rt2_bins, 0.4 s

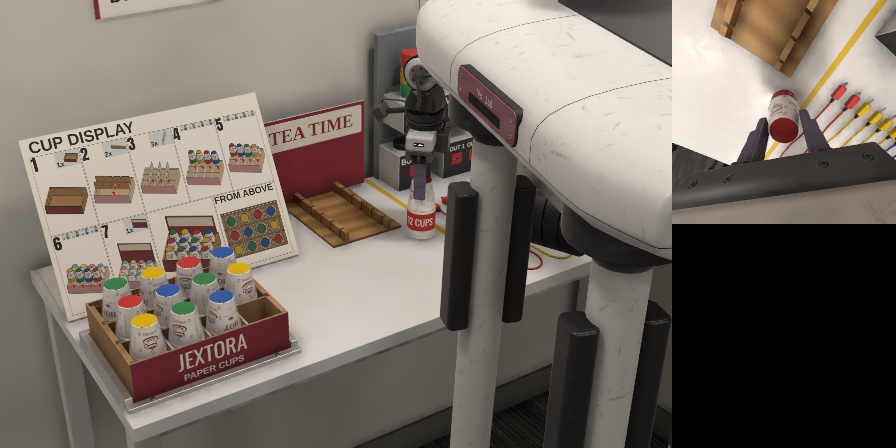R 761 1 99, 1 1 -100, 88 -47 0, 43. Base. Camera -751 534 869, 86 -21 -47, -25 -97 -1

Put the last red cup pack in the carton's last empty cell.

0 103 154 169 127 126 128 165 128 128 128
